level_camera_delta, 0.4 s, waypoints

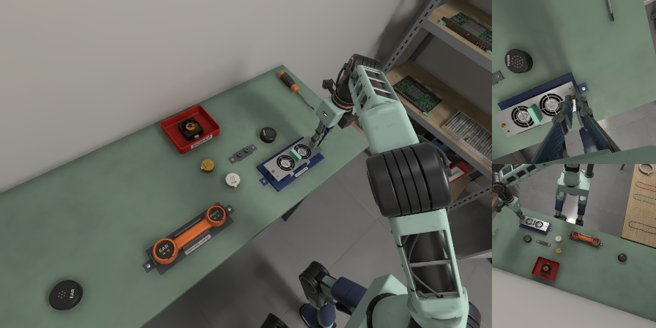R 334 666 521, -1 100 0, 85 0 52, 8. Base. Camera 722, 13 84 52, 99 -15 0

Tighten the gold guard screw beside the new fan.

R497501500500586500492 B500500500
